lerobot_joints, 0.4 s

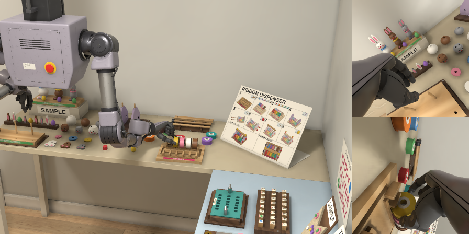R joints -19 7 83 -78 -43 37, 362 -440 856, 3 -86 -50, 100 0 6, 31, tips 14 15 124, 23 76 125, 5 45 63, -12 43 56, -28 41 51. L joints -33 25 138 9 -67 20, 313 323 975, 0 0 -100, -100 0 0, 20, tips 15 -30 125, 22 -65 126, 5 -64 125, -11 -40 67, -27 -37 59. Torso joints 577. Base. Camera -1583 -865 1849, 90 19 -40, 21 -98 0
{"right_j1.pos": -18.7, "right_j2.pos": 7.1, "right_j3.pos": 82.8, "right_j4.pos": -78.2, "right_j5.pos": -42.8, "right_j6.pos": 37.2, "right_grip.pos": 32, "right_thumb_x.pos": 13.6, "right_thumb_y.pos": 14.7, "right_thumb_z.pos": 124.2, "right_index_x.pos": 23.1, "right_index_y.pos": 75.8, "right_index_z.pos": 125.4, "right_middle_x.pos": 5.0, "right_middle_y.pos": 44.8, "right_middle_z.pos": 62.7, "right_ring_x.pos": -11.8, "right_ring_y.pos": 43.2, "right_ring_z.pos": 55.5, "right_little_x.pos": -27.8, "right_little_y.pos": 40.5, "right_little_z.pos": 51.0, "left_j1.pos": -33.0, "left_j2.pos": 24.9, "left_j3.pos": 138.2, "left_j4.pos": 9.0, "left_j5.pos": -66.7, "left_j6.pos": 20.0, "left_grip.pos": 21, "left_thumb_x.pos": 15.2, "left_thumb_y.pos": -29.5, "left_thumb_z.pos": 124.6, "left_index_x.pos": 22.0, "left_index_y.pos": -64.6, "left_index_z.pos": 125.6, "left_middle_x.pos": 5.0, "left_middle_y.pos": -64.4, "left_middle_z.pos": 125.2, "left_ring_x.pos": -11.3, "left_ring_y.pos": -39.9, "left_ring_z.pos": 66.5, "left_little_x.pos": -27.0, "left_little_y.pos": -37.4, "left_little_z.pos": 59.4, "t1.pos": 577.4, "forward.pos": 0.0, "left.pos": 0.0, "turn_left.pos": 0.0}

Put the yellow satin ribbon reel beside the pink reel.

{"right_j1.pos": -18.7, "right_j2.pos": 7.1, "right_j3.pos": 82.8, "right_j4.pos": -78.1, "right_j5.pos": -42.8, "right_j6.pos": 37.2, "right_grip.pos": 33, "right_thumb_x.pos": 13.6, "right_thumb_y.pos": 13.6, "right_thumb_z.pos": 124.2, "right_index_x.pos": 23.1, "right_index_y.pos": 76.8, "right_index_z.pos": 125.5, "right_middle_x.pos": 5.0, "right_middle_y.pos": 44.4, "right_middle_z.pos": 63.0, "right_ring_x.pos": -11.6, "right_ring_y.pos": 43.2, "right_ring_z.pos": 55.6, "right_little_x.pos": -27.6, "right_little_y.pos": 40.6, "right_little_z.pos": 51.1, "left_j1.pos": -33.0, "left_j2.pos": 24.9, "left_j3.pos": 138.2, "left_j4.pos": 9.1, "left_j5.pos": -66.7, "left_j6.pos": 20.0, "left_grip.pos": 21, "left_thumb_x.pos": 15.3, "left_thumb_y.pos": -29.4, "left_thumb_z.pos": 124.6, "left_index_x.pos": 22.1, "left_index_y.pos": -64.0, "left_index_z.pos": 125.8, "left_middle_x.pos": 5.0, "left_middle_y.pos": -64.0, "left_middle_z.pos": 125.4, "left_ring_x.pos": -11.3, "left_ring_y.pos": -40.7, "left_ring_z.pos": 66.1, "left_little_x.pos": -26.7, "left_little_y.pos": -37.5, "left_little_z.pos": 59.3, "t1.pos": 577.4, "forward.pos": -0.1, "left.pos": -0.1, "turn_left.pos": 0.0}
